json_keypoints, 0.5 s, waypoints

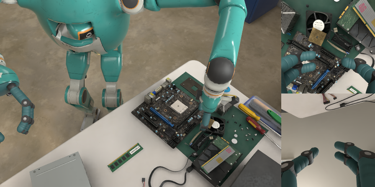R 686 41 352, 79 48 -39, -50 87 6, 31, tips 0 -27 145, 12 20 146, -12 20 146. L 447 505 93, 0 0 -100, 99 -12 0, 44, tips 0 32 132, 12 -29 131, -12 -29 130. Camera 930 336 835, -61 -5 -79, -9 100 0
{"right": {"points": [590.9, -16.2, 398.1, 698.2, 19.2, 350.3, 673.1, 63.1, 353.2], "thumb": [0.0, -27.3, 145.5], "index": [11.5, 20.4, 146.4], "middle": [-11.5, 20.4, 146.4]}, "left": {"points": [447.3, 505.7, 213.2, 479.5, 501.3, 93.3, 415.5, 509.1, 93.1], "thumb": [0.0, 32.4, 132.1], "index": [11.5, -29.0, 130.7], "middle": [-11.5, -29.3, 129.8]}}

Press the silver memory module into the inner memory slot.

{"right": {"points": [597.9, -25.3, 388.9, 705.2, 30.8, 374.8, 679.0, 63.1, 367.7], "thumb": [0.0, -22.1, 144.8], "index": [11.5, 19.1, 146.7], "middle": [-11.5, 19.1, 146.7]}, "left": {"points": [466.9, 516.9, 214.5, 499.3, 517.4, 94.6, 435.3, 515.6, 94.4], "thumb": [0.0, 30.9, 129.2], "index": [11.5, -30.4, 130.3], "middle": [-11.5, -29.7, 130.3]}}
